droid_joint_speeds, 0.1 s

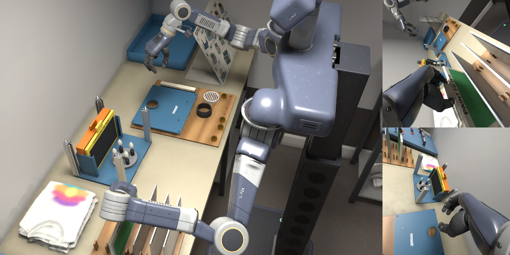R joints 46 64 -55 91 72 -87 -17, 533 -183 1083, 0 0 -100, 66 75 0, 27, tips 15 25 125, 24 67 125, 6 68 125, -10 40 66, -22 39 60. L joints 79 58 -62 79 92 -97 -100, 446 401 1001, 31 1 -95, -3 100 0, 24, tips 15 -19 124, 15 -72 125, 6 -44 64, -9 -41 58, -21 -41 52. Torso joints 648. Base. Camera 54 992 2055, 20 -67 -72, -96 -28 0

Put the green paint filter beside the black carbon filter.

[0.00, 0.00, 0.00, 0.00, 0.00, 0.00, 0.00, 0.72, 0.000, 0.000, 0.000, 0.000, 0.000, 0.000, 0.000, 0.000, 0.000, 0.000, 0.000, 0.000, 0.000, 0.000, 0.000, -0.04, 0.20, 0.19, 0.08, 0.15, -0.18, 0.22, 0.90, 0.000, 0.000, 0.000, 0.000, 0.000, 0.000, 0.000, 0.000, 0.000, 0.000, 0.000, 0.000, 0.000, 0.000, 0.000, 0.000, 0.000, 0.000, 0.00]
